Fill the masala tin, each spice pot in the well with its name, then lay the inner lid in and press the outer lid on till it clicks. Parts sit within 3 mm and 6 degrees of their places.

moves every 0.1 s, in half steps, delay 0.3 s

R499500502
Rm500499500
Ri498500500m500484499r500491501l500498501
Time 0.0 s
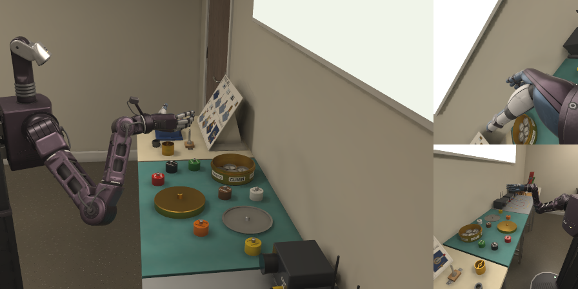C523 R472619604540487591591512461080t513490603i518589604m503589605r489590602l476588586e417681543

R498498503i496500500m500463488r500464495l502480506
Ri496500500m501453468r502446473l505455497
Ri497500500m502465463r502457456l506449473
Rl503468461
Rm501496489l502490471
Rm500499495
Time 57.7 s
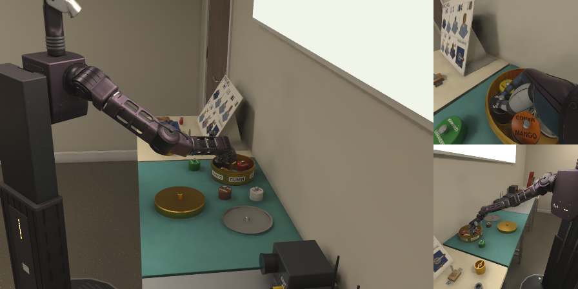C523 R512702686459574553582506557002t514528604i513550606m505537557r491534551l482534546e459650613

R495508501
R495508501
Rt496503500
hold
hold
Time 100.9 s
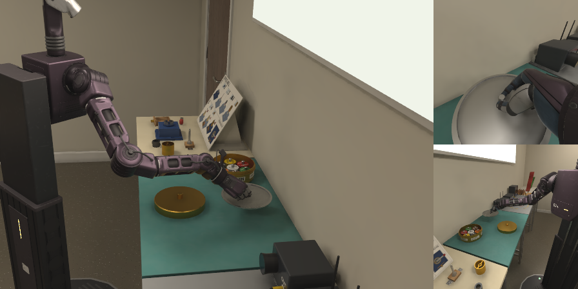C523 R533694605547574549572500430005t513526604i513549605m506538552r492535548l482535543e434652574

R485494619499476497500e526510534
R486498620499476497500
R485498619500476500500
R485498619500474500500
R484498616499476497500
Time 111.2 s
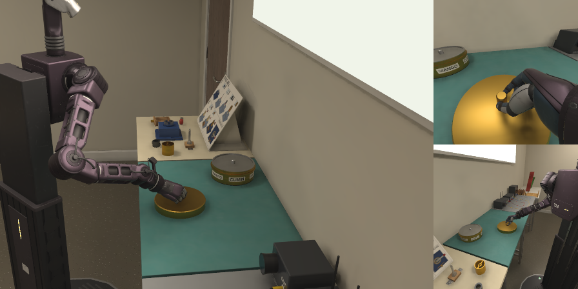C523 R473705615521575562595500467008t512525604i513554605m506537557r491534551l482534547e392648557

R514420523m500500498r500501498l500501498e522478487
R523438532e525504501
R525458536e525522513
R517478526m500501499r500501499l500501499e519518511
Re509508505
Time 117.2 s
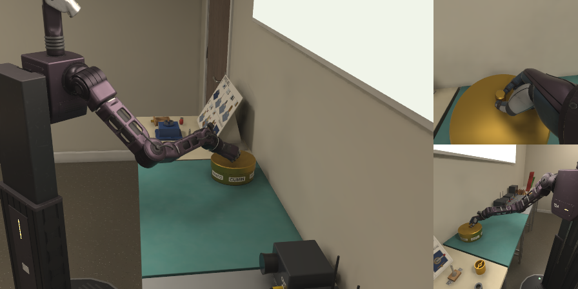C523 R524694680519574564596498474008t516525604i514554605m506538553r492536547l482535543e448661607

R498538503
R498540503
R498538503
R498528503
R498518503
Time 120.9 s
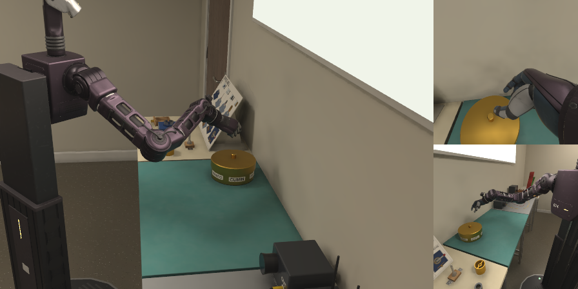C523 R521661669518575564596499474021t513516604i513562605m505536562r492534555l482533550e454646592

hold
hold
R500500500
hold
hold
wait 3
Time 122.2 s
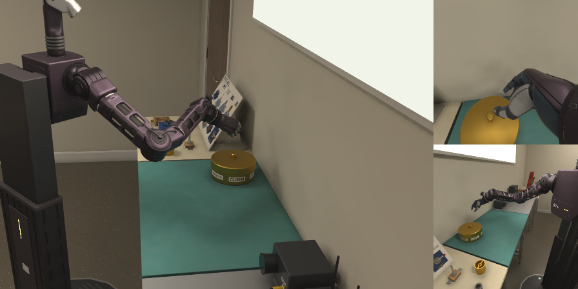C523 R521661669518575564596499474021t513516604i513562605m505536562r492534555l482533550e454646592

hold
hold
hold
hold
hold
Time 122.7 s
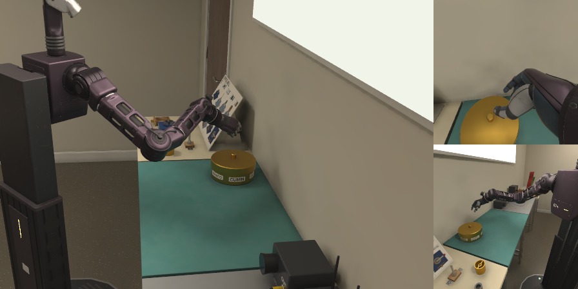C523 R521661669518575564596499474021t513516604i513562605m505536562r492534555l482533550e454646592

done
